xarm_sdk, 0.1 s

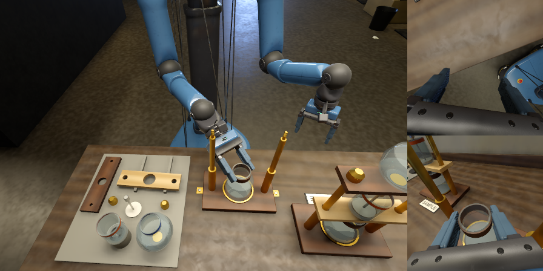R 659 -6 113, 82 38 -43, 42 -91 0, 58. L 521 300 79, 9 0 -100, -71 -70 -6, 94. Base. Camera 983 -155 648, -67 9 -74, 15 99 -2
right.set_servo_cartesian([658.9, -6.1, 113.1, 179.9, -64.6, 25.1])
right.set_gripper_position(521)
left.set_servo_cartesian([521.3, 299.8, 78.6, -176.4, -3.7, -45.6])
left.set_gripper_position(850)
base.move(0.0, 0.0, 0.0)

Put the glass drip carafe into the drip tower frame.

right.set_servo_cartesian([659.0, -6.5, 111.6, 179.9, -64.9, 25.1])
right.set_gripper_position(431)
left.set_servo_cartesian([521.3, 299.7, 78.7, -176.3, -3.7, -45.6])
base.move(-0.1, 0.1, 0.0)
